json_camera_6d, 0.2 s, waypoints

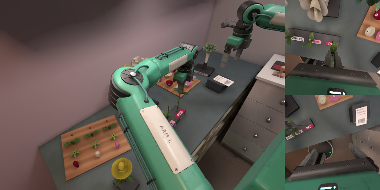R 419 -162 706, 3 76 65, 80 -41 43, 110. L 199 -26 772, 4 76 65, 65 -52 56, 10. Base. Camera 687, -3 -76 -65
{"right": {"position": [0.419, -0.162, 0.706], "rotation": [-0.593, -0.511, 0.622, 0.805, -0.405, 0.434], "gripper": 0.110}, "left": {"position": [0.199, -0.026, 0.772], "rotation": [-0.762, -0.400, 0.509, 0.646, -0.517, 0.562], "gripper": 0.010}, "base": [0.000, 0.000, 0.000]}

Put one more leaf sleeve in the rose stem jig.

{"right": {"position": [0.419, -0.162, 0.706], "rotation": [-0.593, -0.512, 0.621, 0.805, -0.406, 0.433], "gripper": 0.110}, "left": {"position": [0.198, -0.024, 0.776], "rotation": [-0.768, -0.398, 0.502, 0.639, -0.525, 0.562], "gripper": 0.009}, "base": [0.000, 0.000, 0.000]}
